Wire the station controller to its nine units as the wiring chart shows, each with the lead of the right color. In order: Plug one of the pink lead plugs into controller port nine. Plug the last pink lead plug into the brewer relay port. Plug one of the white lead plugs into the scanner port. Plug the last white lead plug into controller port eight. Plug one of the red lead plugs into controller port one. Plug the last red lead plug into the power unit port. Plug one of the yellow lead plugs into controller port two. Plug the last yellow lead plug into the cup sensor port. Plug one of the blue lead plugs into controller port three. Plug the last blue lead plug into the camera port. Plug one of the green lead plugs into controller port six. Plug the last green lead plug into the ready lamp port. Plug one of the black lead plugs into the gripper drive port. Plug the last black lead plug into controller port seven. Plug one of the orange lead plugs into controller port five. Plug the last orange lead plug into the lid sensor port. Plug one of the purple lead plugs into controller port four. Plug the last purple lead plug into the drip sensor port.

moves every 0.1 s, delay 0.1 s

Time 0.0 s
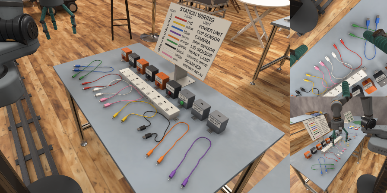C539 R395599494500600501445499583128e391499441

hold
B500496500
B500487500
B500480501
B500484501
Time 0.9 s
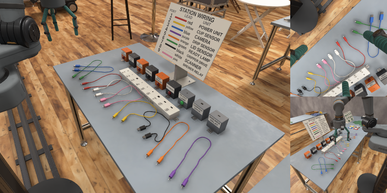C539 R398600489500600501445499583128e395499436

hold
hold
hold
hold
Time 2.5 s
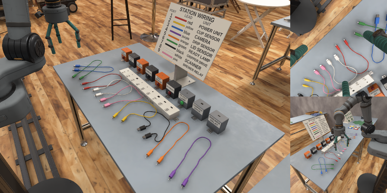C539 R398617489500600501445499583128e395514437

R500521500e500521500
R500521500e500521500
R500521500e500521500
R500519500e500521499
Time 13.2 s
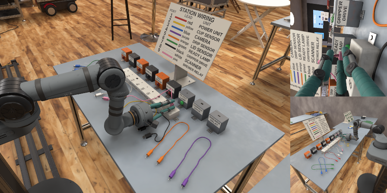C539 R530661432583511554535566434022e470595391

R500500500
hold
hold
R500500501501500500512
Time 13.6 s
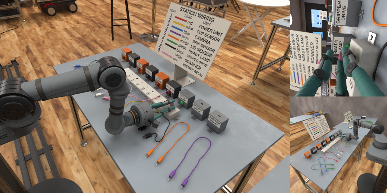C539 R531661432583512555534567434022e470593391

hold
R500500500500500500500
hold
R495498496
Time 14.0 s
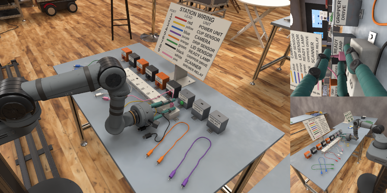C539 R530661432583511555534568435034e470594391

R486496490e492496493
R478487485500500500511
R473472482501500501500
R474465490503502507500
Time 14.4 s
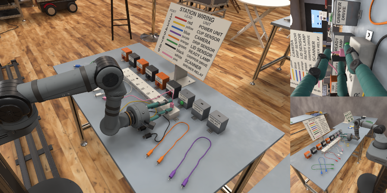C539 R523656427583512555534568435037e466587387

R479468505507506517500
R483477519510508525500
R485487525510509529500e465439521
R484494525508509529500e459446511
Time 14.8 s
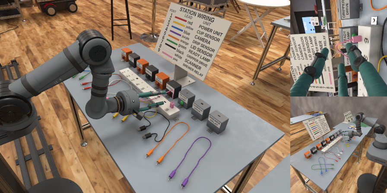C539 R515645429582526551512579440045e459568393

R479497526507509529500e458455505
R475499526505508529500e463462500
R471501527502507529500
R468502525500507528500
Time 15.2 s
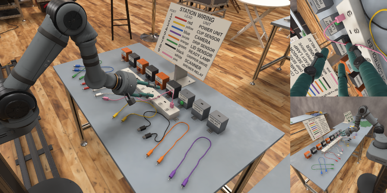C539 R507643440571553545470582451045e442548396

R466503523499507527500
R464504521497507526500
R462505518496507525500
R462506518495506523500
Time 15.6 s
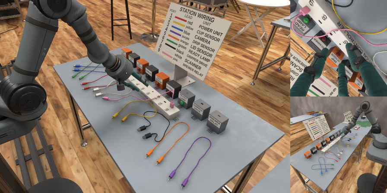C539 R490644451546581537433559456045e432536401

R464506515494505520500e492491531
R465507512493506518500e491496529
R463509508491507518500e494500529
R458510507489508520500e497503532
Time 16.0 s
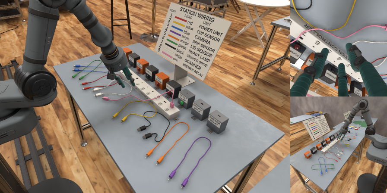C539 R477646458525592529417536458045e429534410

R456511507488508520500
R458510507488508518500
R465508505490507515500
R474506503493505512500
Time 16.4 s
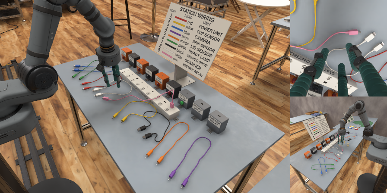C539 R458650461500599513407505465045e429536422

R485504502496503507500
R494502501498501503500
hold
hold
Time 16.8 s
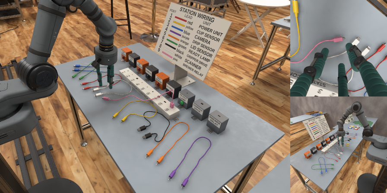C539 R451652462489599506405492470045e430538428

R500503499500499500486
R500512496500497500500
R499523493500494500500
R500530491500492500500
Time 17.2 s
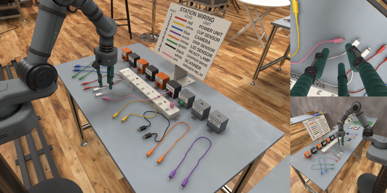C539 R451654462489599505406491468040e431538428

R499532490500491500500
R499529493501494500500
R498525496501497500500
R498518499
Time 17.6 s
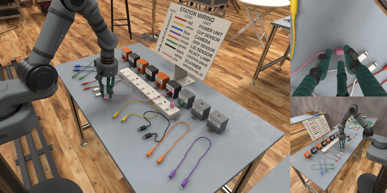C539 R450667458488599504410491457031e438544432

R498513500
R499508501
R500504501500500500469
R500503502
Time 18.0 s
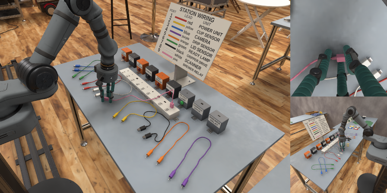C539 R450673458488599504410491457031e440548435

hold
hold
hold
hold
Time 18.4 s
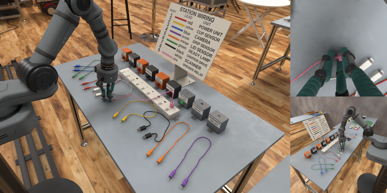C539 R450674458489599504410491457018e440548436

hold
hold
hold
hold
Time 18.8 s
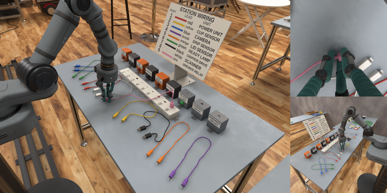C539 R450674458489599504410491457016e440548436

R500489500
R500476500
R501460499499501500500
R502450497498505501500
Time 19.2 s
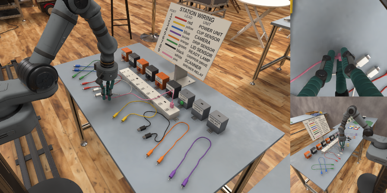C539 R450667458488599504410491457016e436542431

R505446491496516502500
R508449484494527503500
R510464479492537504500
R512481476491542505500
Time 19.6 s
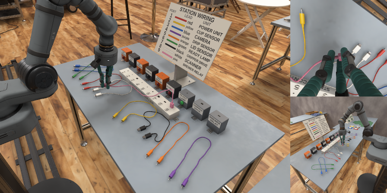C539 R452647455487599503403488478016e429535422

R512492475490544505500
R513495474489545505500
R512495475489544504500
R511496475489543504500
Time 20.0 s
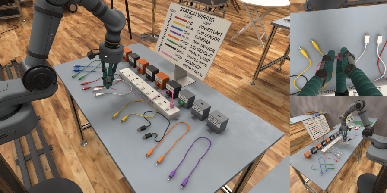C539 R457641444480598500411482543016e432535417

R511497475489543504500
R512497475488543504500
R512498476487543504500
R512498476487543504500
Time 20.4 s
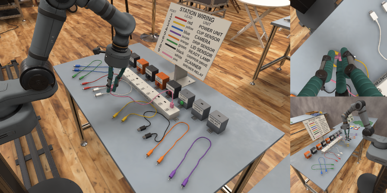C539 R461639433473596500457488590016e437536413

R511499476487542504500
R511499476486542504500
R511499476486542505500
R512500476485542505500
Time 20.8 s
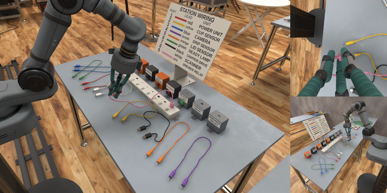C539 R466639423466594501520507598016e443539408

R512501476485542505500
R511501477485542505500
R511501476484541505500
R511501476484541506500
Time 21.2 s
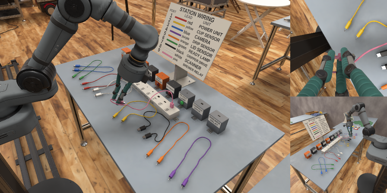C539 R471639412460591505572529563016e450543402

R511502477484541507500
R512502477483541507500
R511503476483540508500
R511503477483540508500
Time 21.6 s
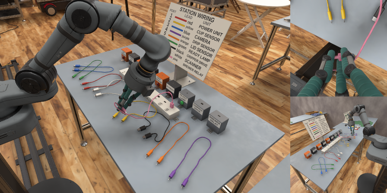C539 R477639401454588511588547493016e459550393

R511503477483540508500
R512504477483540509500
R511505477483540510500
R511508477482539511500
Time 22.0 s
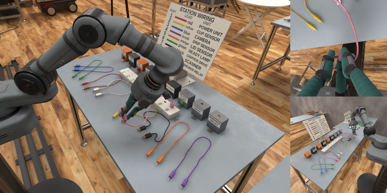C539 R482641390450585518558548434016e465558383

R512517478483538511500
R511529479484536510500
R508542484488527507500
R505550491492517503500
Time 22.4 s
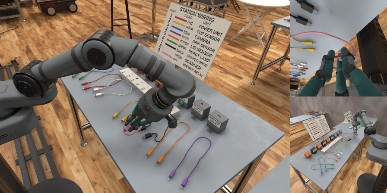C539 R486650381448581527505534406016e472572374

R502548497496508501500
R501539500
R501530500
R500521500
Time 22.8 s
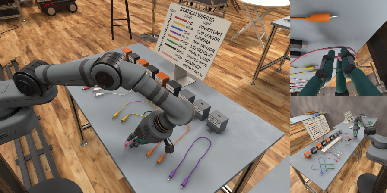C539 R487669379449581529493529405016e475583372

R500511501
hold
hold
hold
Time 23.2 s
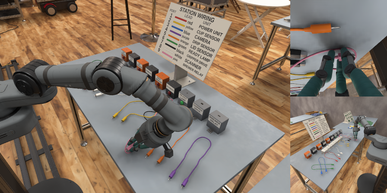C539 R487672379450582529494530405016e475584372

hold
R501503500499500500512
R501502500499500500524
R500501500
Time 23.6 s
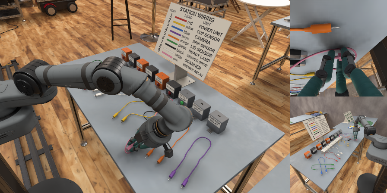C539 R487672379450582529493530405018e475584372

R499500500500499500528
R499499499
R500499500
R500499500
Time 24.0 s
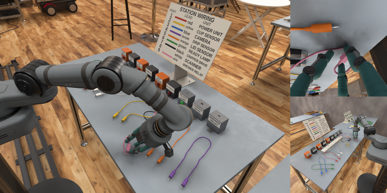C539 R487672379450582529494530405048e475584372

hold
hold
R500500500
hold
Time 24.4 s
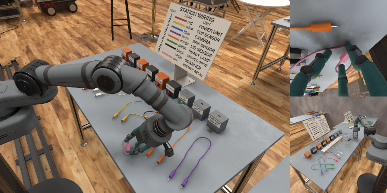C539 R487671379450582528494529405049e475583372

hold
hold
R500489500499500499493
R500476500498500498500
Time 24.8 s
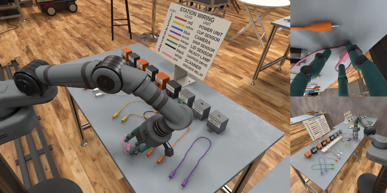C539 R487671379450582528494529405049e474582373

R499470502493499492500
R497472504488498486500
R496476506486497483500
R497482505485497482500
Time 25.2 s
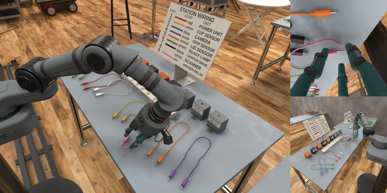C539 R487659380463591517499518402044e462562385

R498487503485497483500
R499489504487497485500
R499492503489498488500
R499494502492499492500
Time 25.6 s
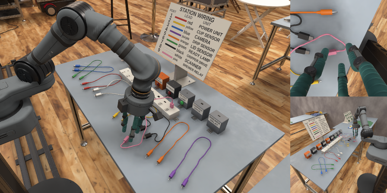C539 R486653382487599497505497400044e446549399

R500497501496499496500
hold
hold
hold
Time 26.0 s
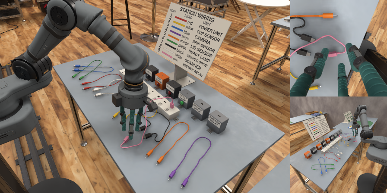C539 R485652382493599491505492400044e443548401

R499499500501491501500
R499497501502482501500
R499495501504471501500
R498493501506463501500
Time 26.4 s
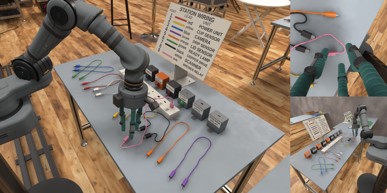C539 R485652383493599492518493402044e443547401

R498493501506458501500
R498494501506456501500
R498495502506455501500
R498495502506454500500
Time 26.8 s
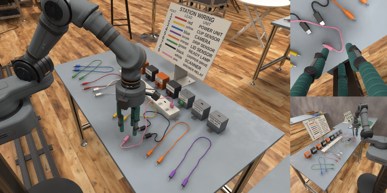C539 R484649383495600496577501436044e440543399

R497496501505454499500
R498497501505454498500
R498499501505455498500
R498500502504455498500
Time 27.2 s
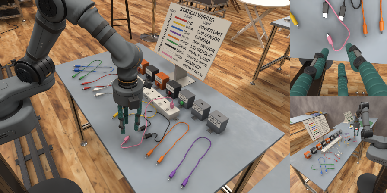C539 R483647384498600501600502500044e438540397

R498501502503454497500
R498502502503454497500
R497503501503454496500
R498504501503454495500
